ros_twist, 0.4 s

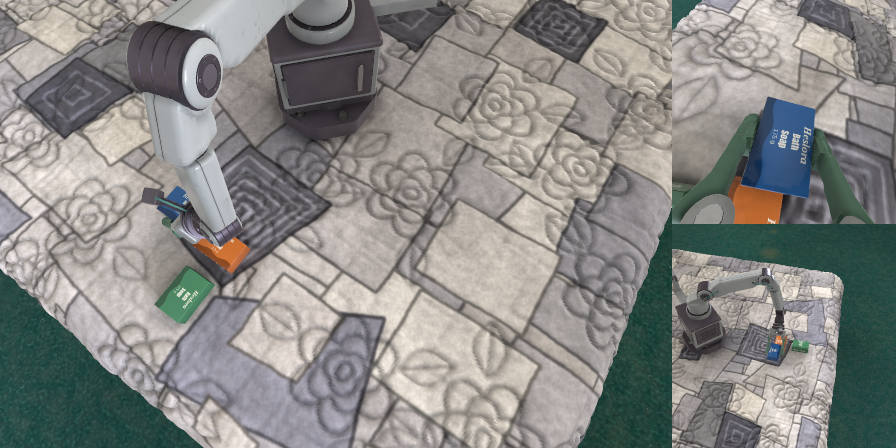R 250 -325 57, -51 -53 -68, -71 70 -1, 60. Camera 564 -63 696, -34 4 -94, 18 98 -3

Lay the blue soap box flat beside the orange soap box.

twist: {linear: {x: -0.003, y: -0.046, z: -0.074}, angular: {x: 0.02, y: 0.02, z: -0.01}}
gripper: {position: 0.054}
